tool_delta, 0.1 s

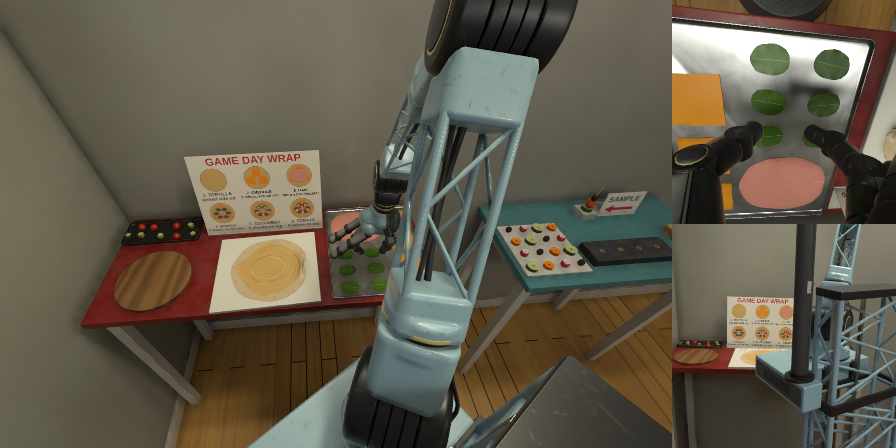R 113 746 633, -9 100 -1, -99 -9 -12, 46, tips 0 -36 176, 30 125 157, 0 34 178, -30 124 157. Base. Camera 839, 0 71 71, 100 0 0

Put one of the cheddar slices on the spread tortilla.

R506449496510500500501t500500500i500500501m500500500r500500500
